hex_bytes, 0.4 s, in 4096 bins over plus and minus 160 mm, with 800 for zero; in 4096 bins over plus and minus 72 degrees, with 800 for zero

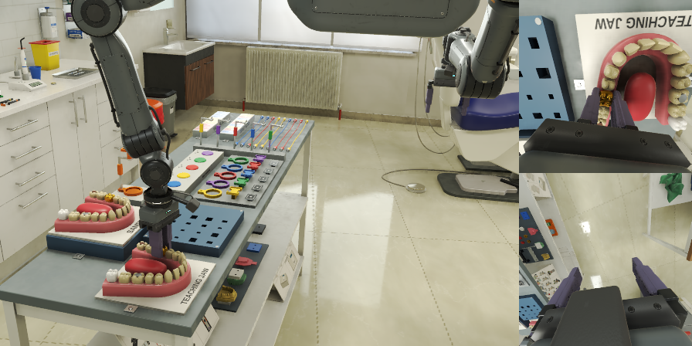R 576 385 1543, 0 100 0, 97 0 -24, 94. L -222 643 1112, 0 100 0, -45 0 -89, 24. Base. Camera 690, 1 37 93, 100 -3 0

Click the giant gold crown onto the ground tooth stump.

8008008008008008000007FF7FA7C7800800800FF8800800800
